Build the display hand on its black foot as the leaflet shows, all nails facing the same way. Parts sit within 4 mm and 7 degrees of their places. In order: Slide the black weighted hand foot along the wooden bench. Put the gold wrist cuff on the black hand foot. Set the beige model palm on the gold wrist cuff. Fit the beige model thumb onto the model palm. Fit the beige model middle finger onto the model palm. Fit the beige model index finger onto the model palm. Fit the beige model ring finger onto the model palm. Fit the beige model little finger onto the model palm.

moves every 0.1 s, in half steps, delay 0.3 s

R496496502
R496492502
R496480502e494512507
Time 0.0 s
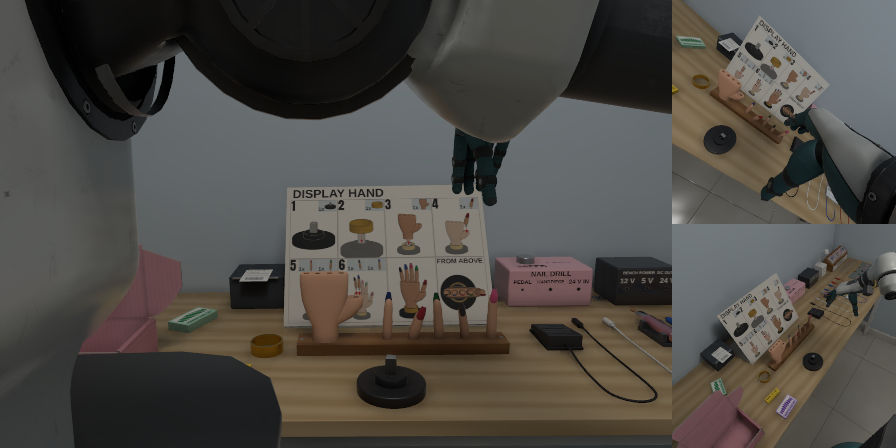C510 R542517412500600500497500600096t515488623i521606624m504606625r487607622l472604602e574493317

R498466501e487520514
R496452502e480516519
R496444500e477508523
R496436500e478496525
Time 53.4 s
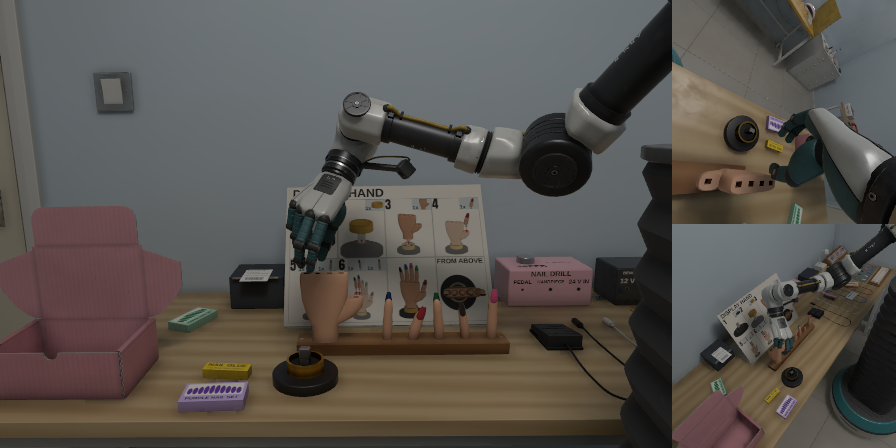C510 R489547453470595509470500405043t515518624i524577625m506576625r490540565l479539559e578505437

R509510523502476511500
R506506508501488504500
hold
hold
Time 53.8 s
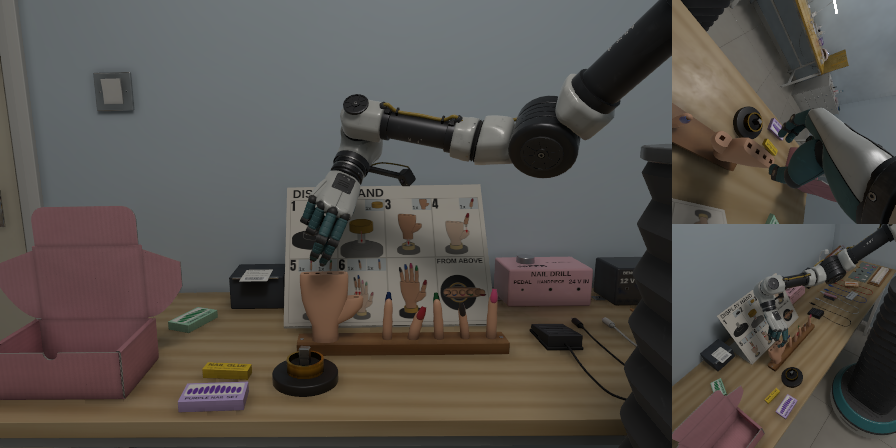C510 R491549461457590502496500400045t515517624i524577625m506577625r490540566l479539560e575500441

hold
hold
R504504499
R508514502
R511528502501502502500
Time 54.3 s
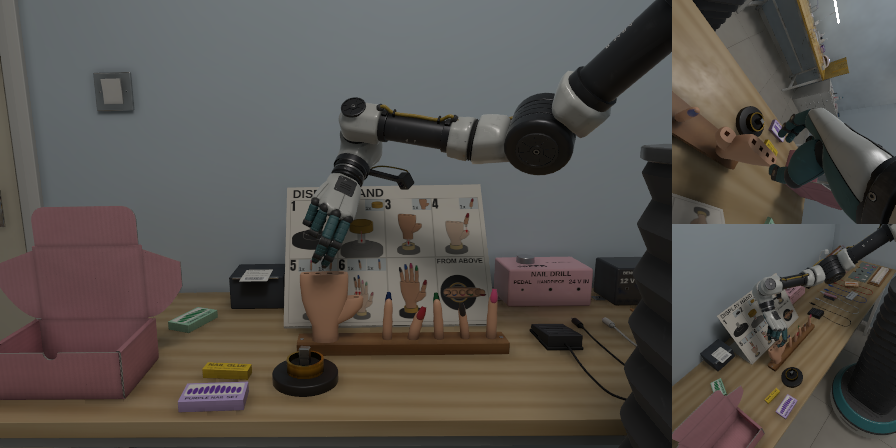C510 R491549461456590501497500400045t515517624i524577625m506577625r490540566l479539560e575499441

R512540504
R508544502
R504540499
R501528497
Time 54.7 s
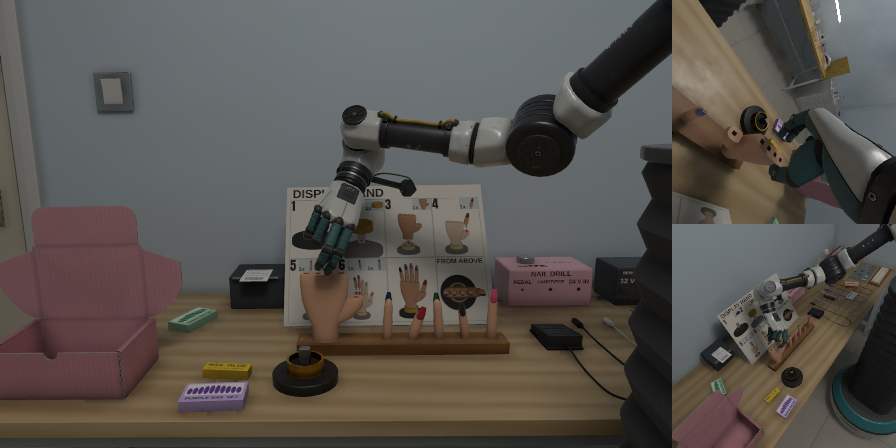C510 R493555462456590502496500400045t515517624i524577625m506577625r490540566l479539560e576500440

R501514497
hold
hold
R503496498
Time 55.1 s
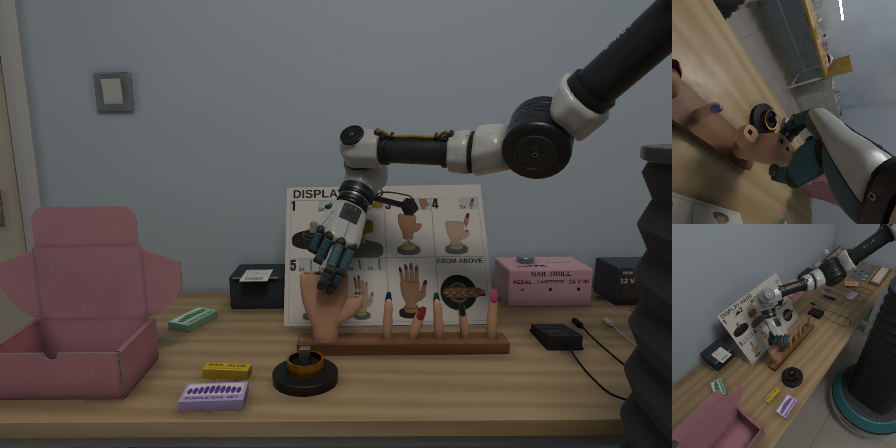C510 R493562462456590502496500400045t515517624i524577625m506577625r490540566l479539560e573500439

Rt500505500i500495500m500496500
hold
Ri500495500m500496500
Rt500504500i500495500m500496500
Ri500495500m500496500
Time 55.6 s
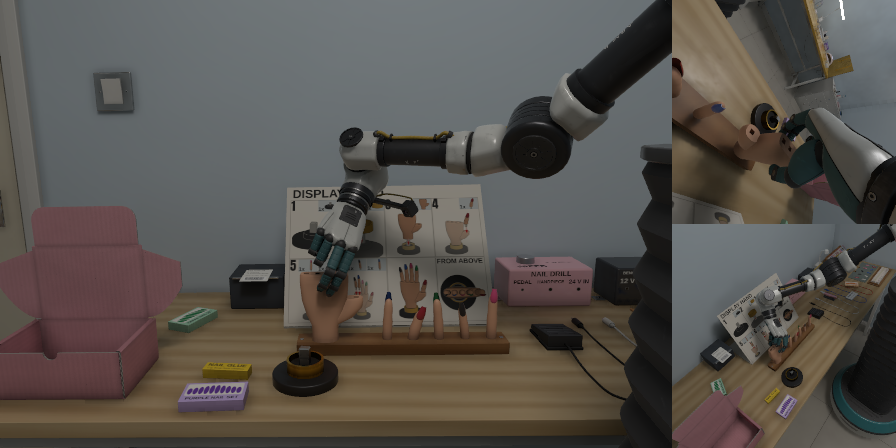C510 R493562462456590502496500400041t515519624i524575625m506575625r490540566l479539560e573500439

Rt500503500i500495500m500496500
Rt499504500i500494500m500496500
Ri500494500m500496500
Rt500504500i500499500m500496500
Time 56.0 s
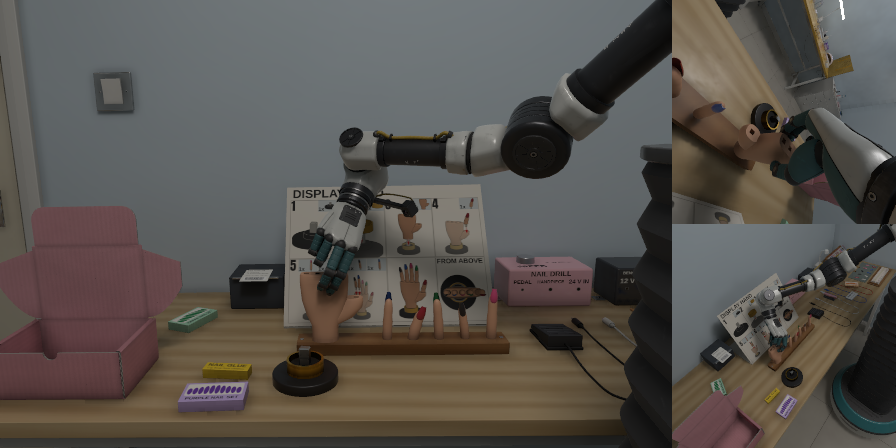C510 R493562462456590502496500400031t516523624i524569626m506570625r490540566l479539560e573500439

Rt500499500m500496500
Rt500504499i499496499m500499500
Rt501512497i499491498m500496498r500500498l500500498
Rt502521494i499488497m500493497r500500497l501500497
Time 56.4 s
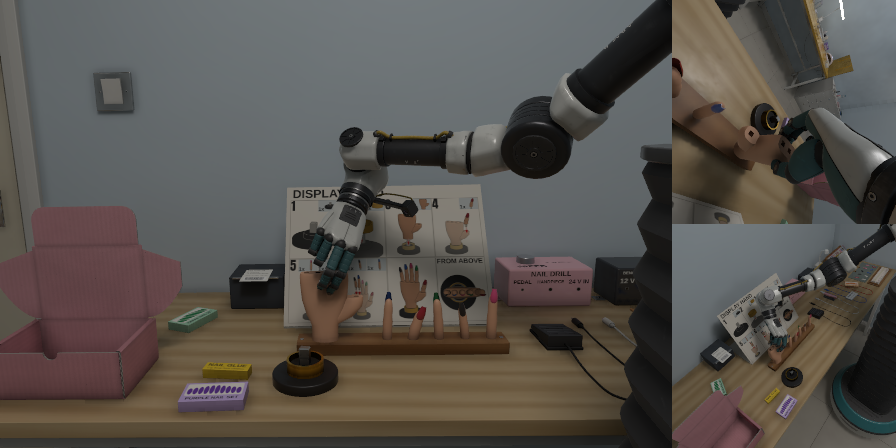C510 R493562462456590502496500400026t515525625i524566626m506566625r490540566l479539560e573500439

Rt502523493i498487496m500491496
Ri498487496r500500497l501501497
Rr500500497
Rl500500498
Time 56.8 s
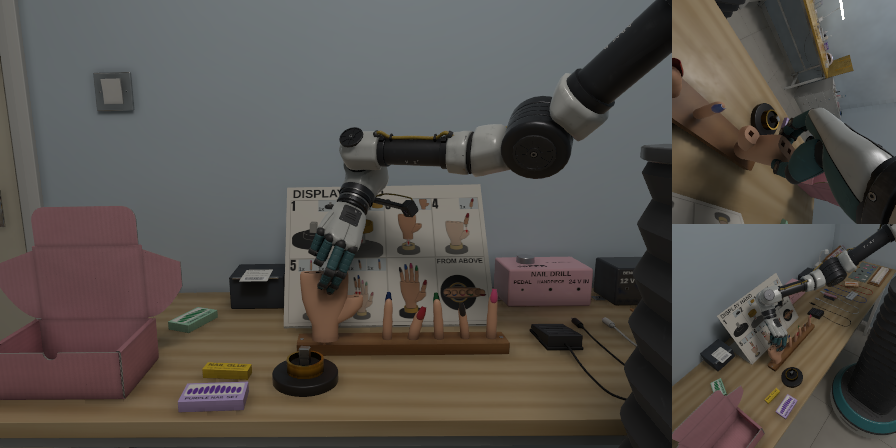C510 R493562462456590502496500400023t515526624i524565626m506565625r490540564l479539557e573500439

Rr500500497l500500498
hold
Rr500501497l500501498
R502492496
R502488496
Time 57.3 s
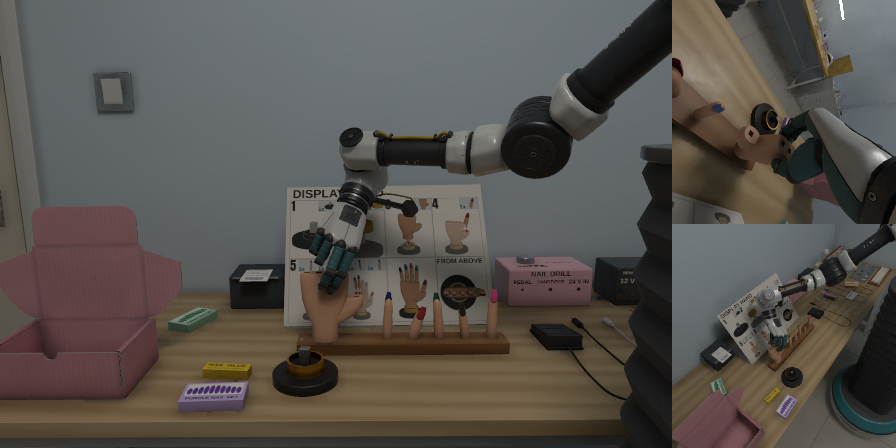C510 R493562462456590502496500400023t515527624i524565626m507565625r490540559l479540554e573500439

R502478499r500501498l500501498
R501468497
R502458492
R498450482500502500500r499502499
R494448463500506500500
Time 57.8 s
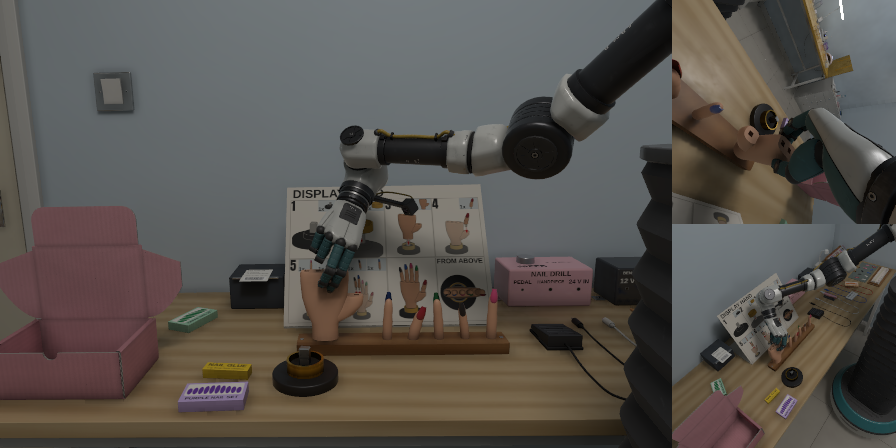C510 R493560462456590502496500400023t515527624i524565626m507565625r490541557l478541552e574500439

R488452440500510500500
R481466419500514500500
R478480406500516500500
R478490406500516500500
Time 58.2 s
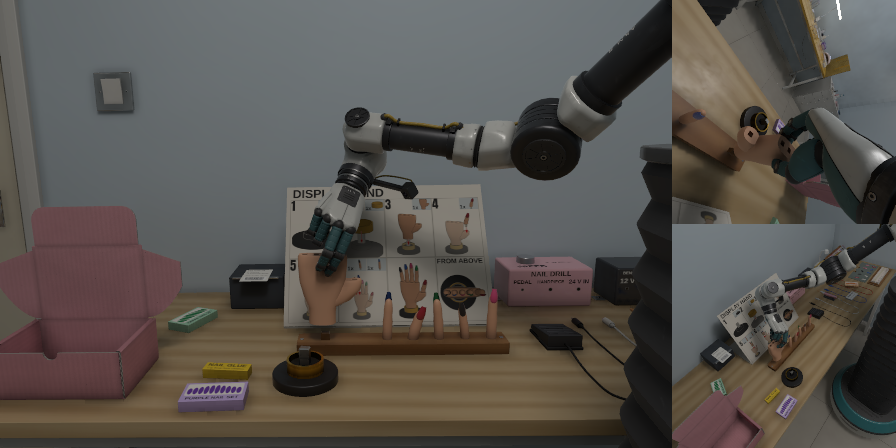C510 R492551458456590503494500400023t515527624i524565626m507565625r490543556l478542551e580503440

R480496417500514500500
R485506438498512501500
R492514460
R498514479501504502500
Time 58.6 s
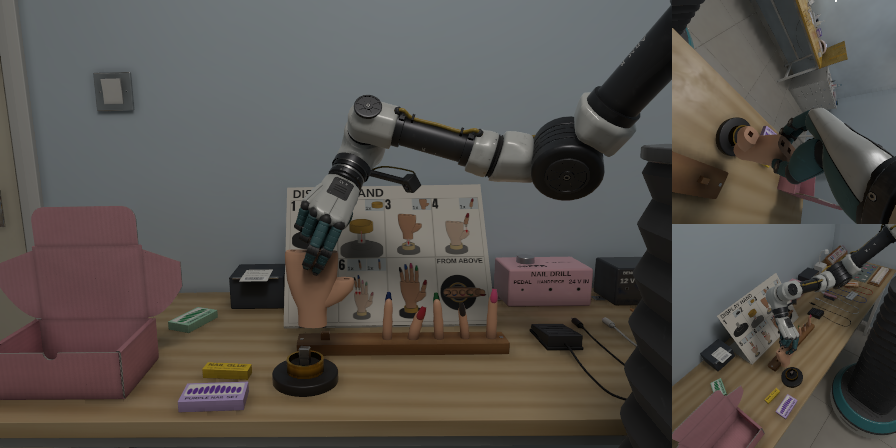C510 R487548440457590508483501401023t515527624i524565626m507565625r490543556l478542551e582511431

R502510492
hold
R502500499
hold
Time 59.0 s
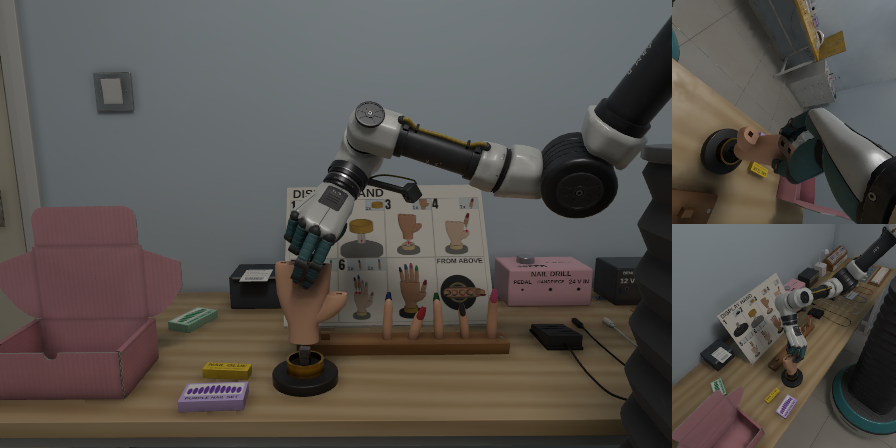C510 R485551433457590510478500402023t515527624i524565626m507565625r490543556l478542551e583514426

R501496497
hold
hold
hold
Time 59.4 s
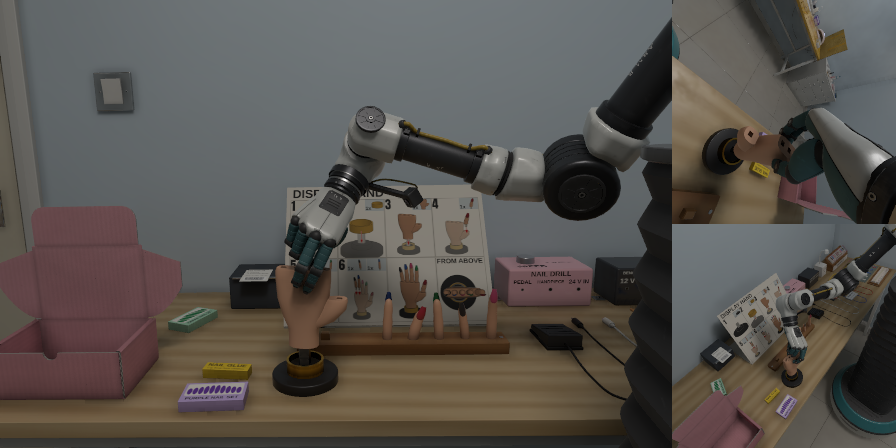C510 R485552434457590510478500402023t515527624i524565626m507565625r490543556l478542551e583514426

R502498499501502497500
R502500499501504497500
R501502497
R501506497500502500500
R502508499500502500500
R502506499
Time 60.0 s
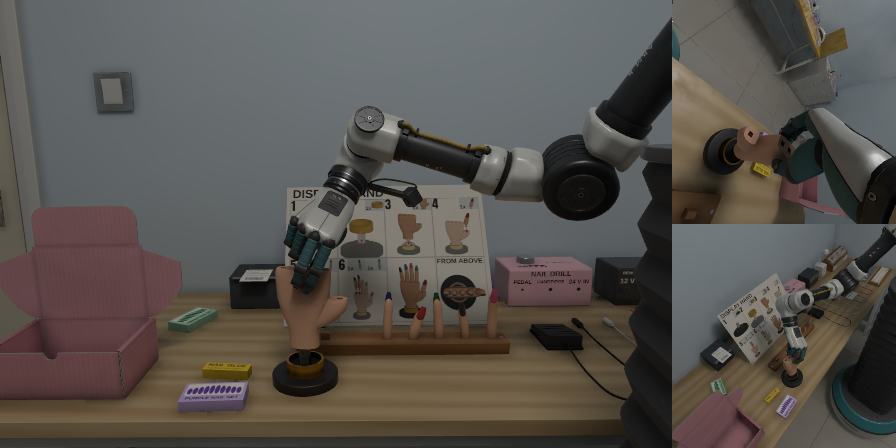C510 R485552434458590511477501403023t515527624i524565626m507565625r490543556l478542551e582514426

hold
R502498496
hold
hold
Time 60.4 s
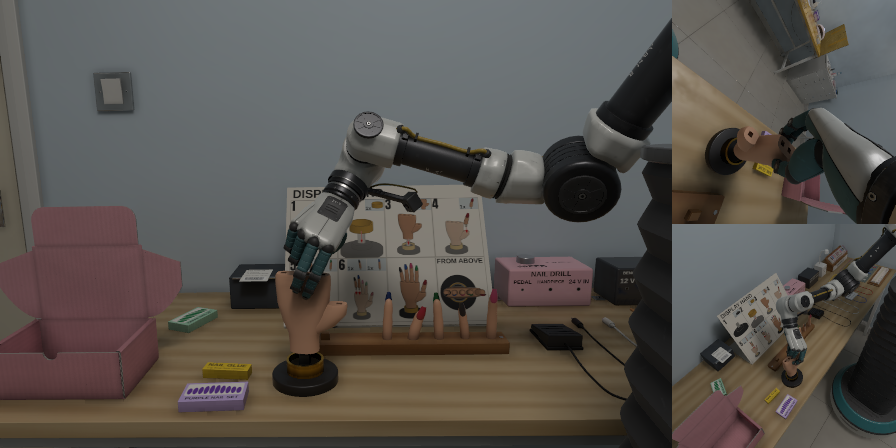C510 R485555434459590511476501403023t515527624i524565626m507565625r490543556l478542551e582515425

hold
R502502499
R502508499
R501516497
R501520497
R501518497
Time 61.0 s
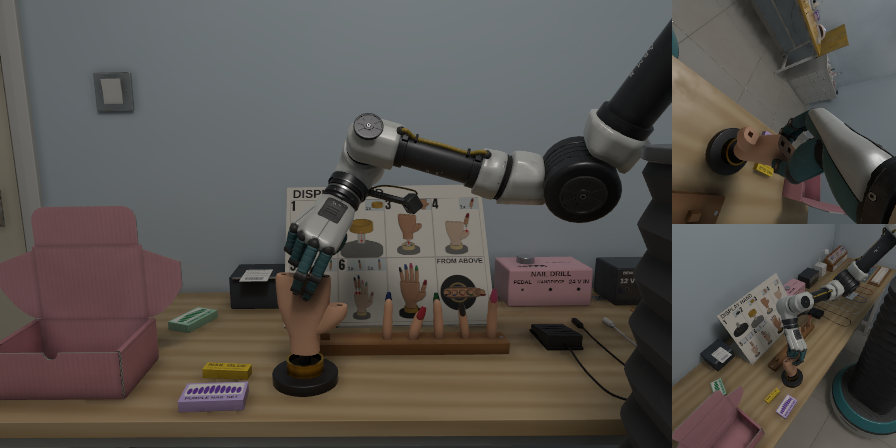C510 R486556434459590511476501403023t515527624i524565626m507565625r490543556l478542551e582515425

R502510499
hold
hold
hold
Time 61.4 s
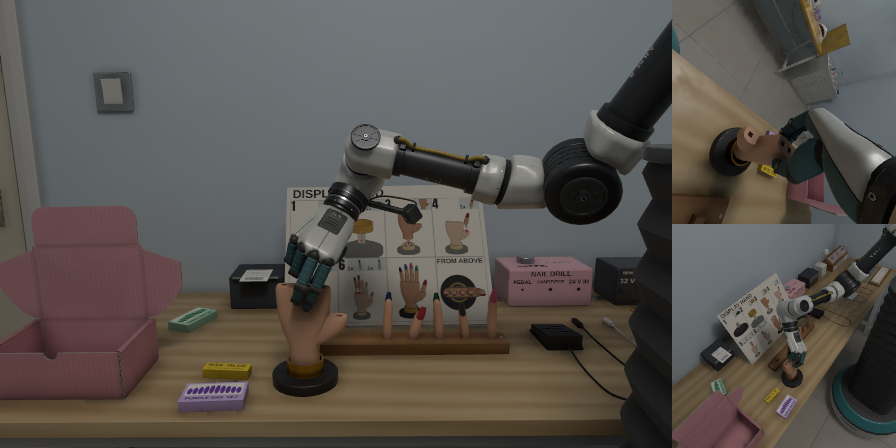C510 R485560434459590511476501403023t515527624i524565626m507565625r490543556l478542551e582515424

Rt502511497i499494498m499495498
Rt500501500i500499500m500499500
Rt500498500i500502500m500502500
Rt500496500i500504500m500504500
Rt500495500i500509500m500507500r500499502l500499501
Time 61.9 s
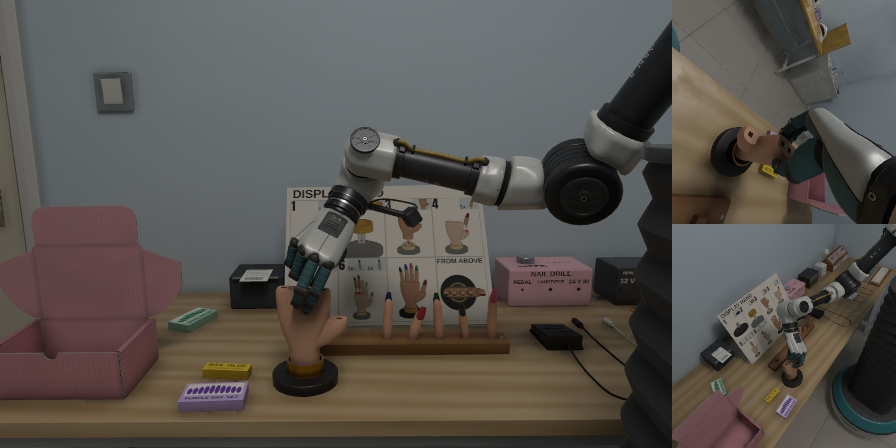C510 R485560434458590511476501403024t515526624i524565626m506565625r490543556l478542551e582515424

Rr501496504l501497503
Rt500498500i500504499r500499505l501498505
Rr500499503
R501494497i500499500r500501505l500500502
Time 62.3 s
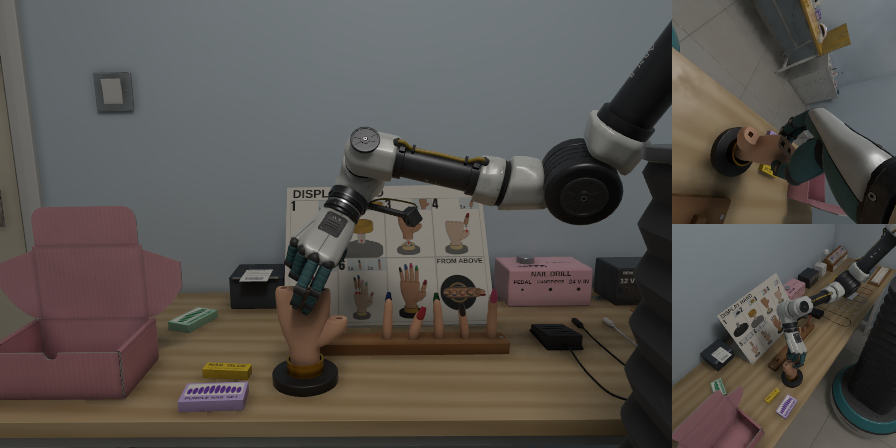C510 R485560434458590511476501403034t515522624i524571626m507570625r490543557l478541551e582515424

R501490497l500501503
R501480497
R502466499r500500502l500500503
R507454500t501502500i499498500m500499500r500499502
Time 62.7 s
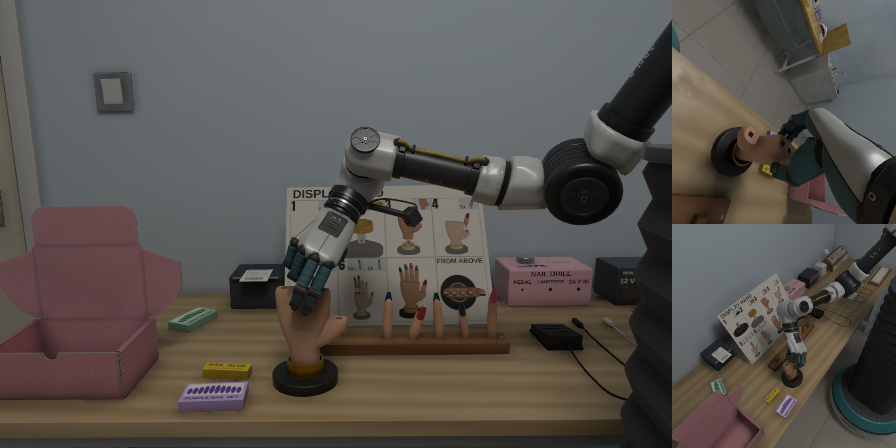C510 R485560434459590511476501403037t514521624i524573625m507573625r490541562l478539556e582515424

R512446504t501509499i499495499m499496499r500499500l501499500
R527450511500498500500t501503500i500497500m500499500r500499501l501499501
R545460523t501510498i500494499m500495499r500500499l501500499
R564474534500496500500t500501500i500499500m500499500r500500501l500500501
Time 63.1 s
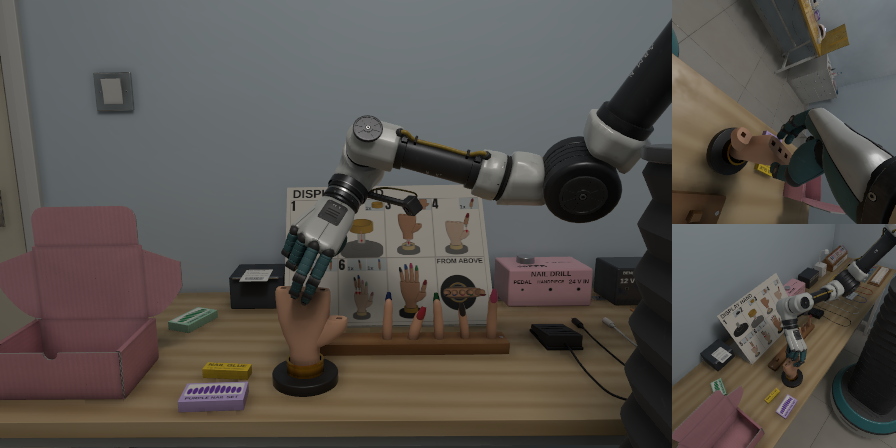C510 R486553434458590511475501403036t515521624i524572626m507572625r490541565l478539559e583514427

R580486543500494500500t500509498i499495499m500496499r500500498l500501499
R590494548500494500500t499496501i500502500m500500501r500500501l500500501
R593500548498494501500
R590510548498494501500
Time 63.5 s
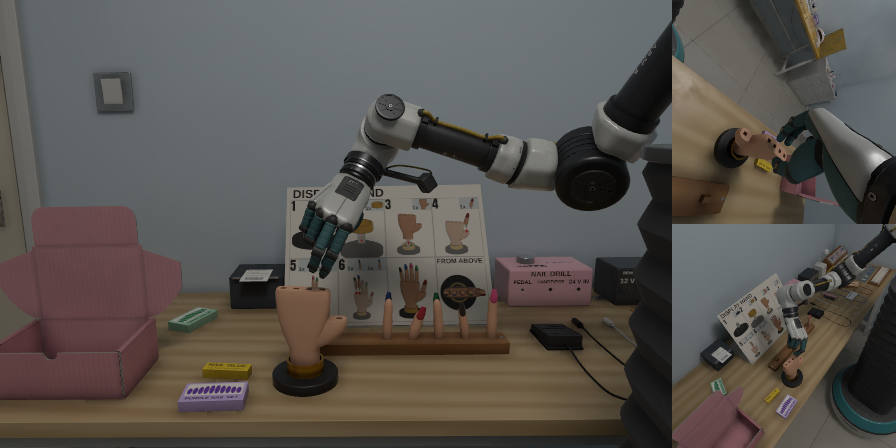C510 R496547440458590511477501403024t516529623i523567625m506569624r490540565l479539559e596509439

R590522548500494500500t500497501
R587540547500494500500
R585558546500494500500
R574570542498494501500
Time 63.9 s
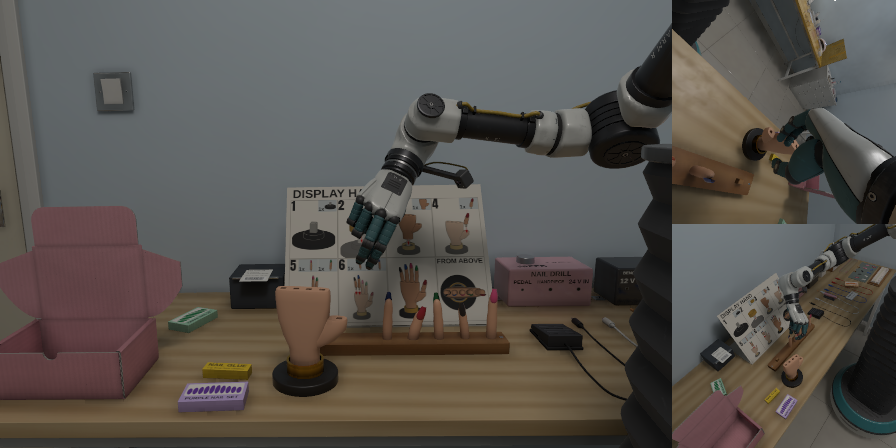C510 R514548450457590508482500402028t515526624i523569625m506569625r490540566l479539559e615491456

R557574531
R538574520500498500500
R518572509
R506564501
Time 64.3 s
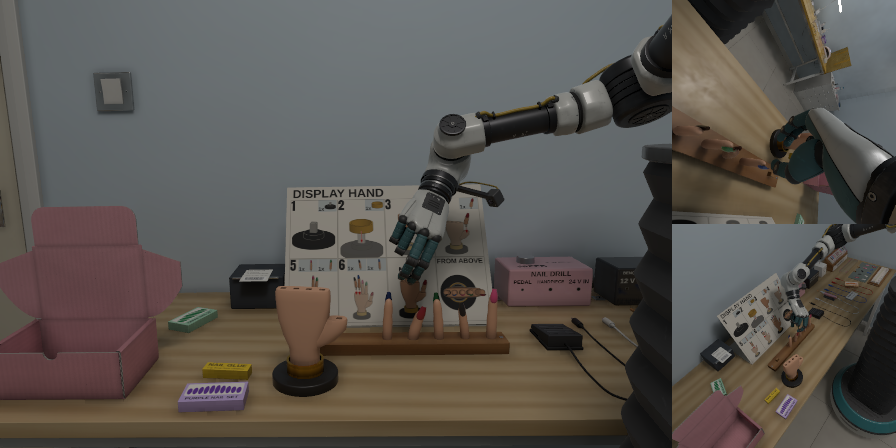C510 R531560459456590506486500401029t515525625i523569625m506569625r490540566l479539560e622484458

R499552496
R499536496
R499522498
R499512498
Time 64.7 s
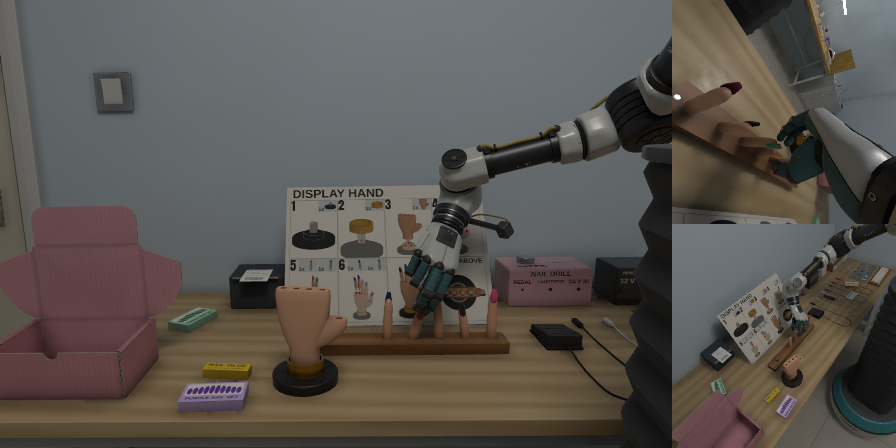C510 R534575461456590506486500401029t515525625i523569625m506569625r490540566l479539560e619496451

hold
hold
R501496497
hold
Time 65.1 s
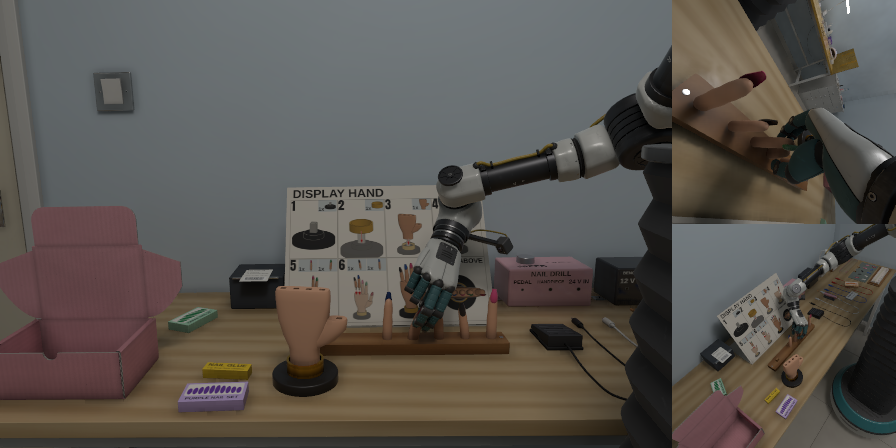C510 R534580461456590506486500401029t515525625i523569625m506569625r490540566l479539560e618499449

Rt500506500i500496500m500495500
hold
Rt500506500m500495500
Rt500505500i500496500m500495500
Rt500505500m500495500
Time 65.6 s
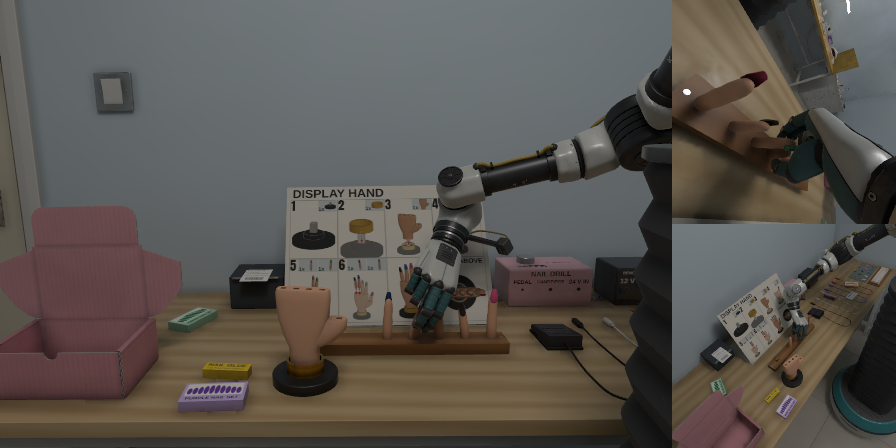C510 R534580461456590506486500401022t515529625i524566625m506565625r490540566l479539560e618499449

Rt500505500i500496501m500495500
Rt500500499i500496501m500500499
Ri500495500m500500499
Rt500500499i500493499
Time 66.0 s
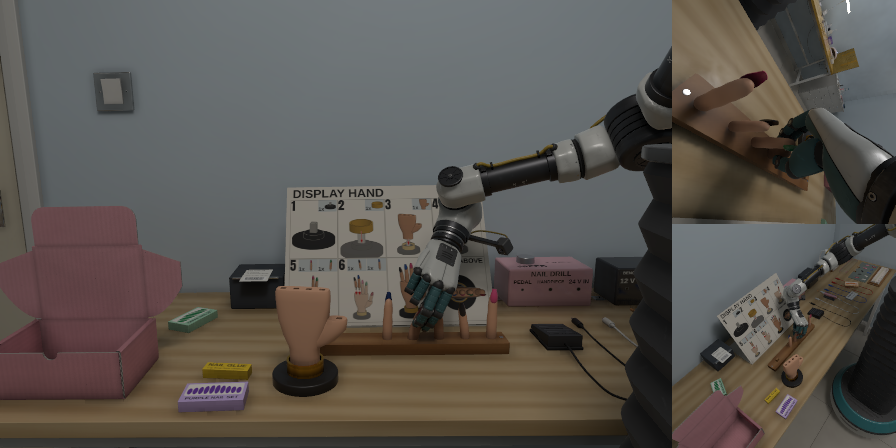C510 R534580461456590506486500401014t515533625i524562625m507561626r490540566l479539560e618499449

Ri500493499
Rt500499500
Ri500495500
Rt500502500i499500500
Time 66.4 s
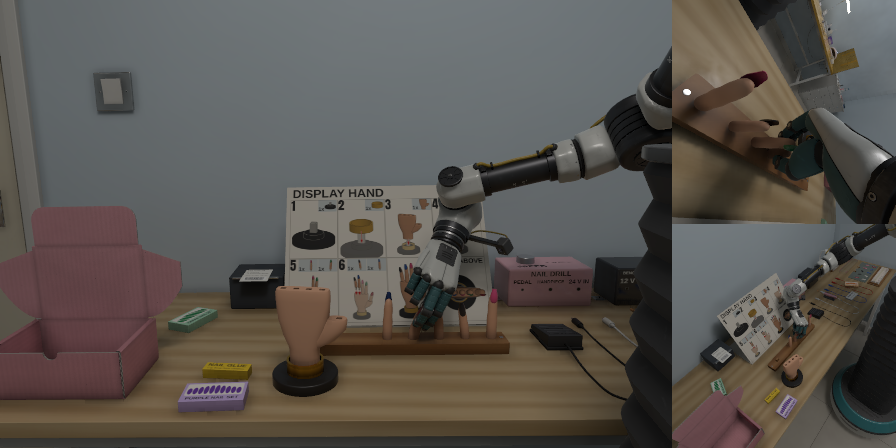C510 R534580461456590506486500401012t515532624i524555625m507562625r490540566l479539560e618499449

Ri500501500m500499500r500500499l500500499
Rt500503500i500501500r500500498l500500498
Rm500498500
hold
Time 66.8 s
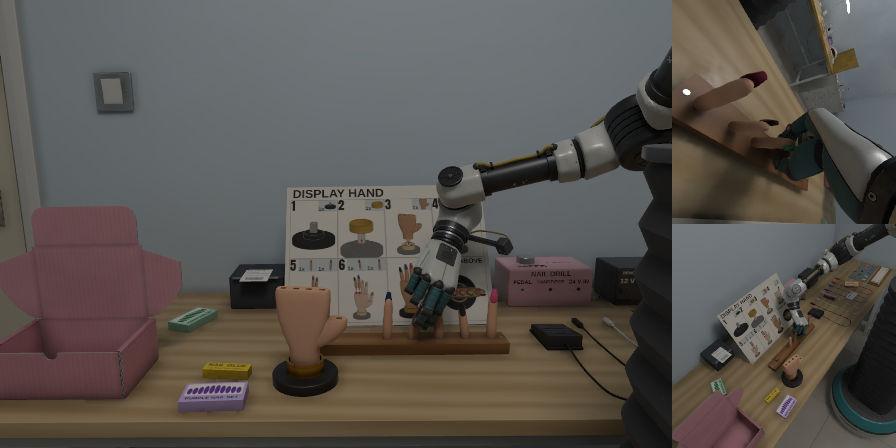C510 R534580461456590506486500401010t515532624i523553625m507562625r490540566l479539559e618499449

Rt500502499i500499499m500497499
Rr500500499
hold
hold
